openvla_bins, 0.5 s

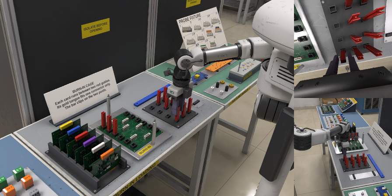R 126 48 1220, -4 85 53, 65 -37 66, 29. Base. Camera 737, 5 -85 -52

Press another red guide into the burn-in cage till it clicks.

128 127 127 128 128 128 0 128 128 128
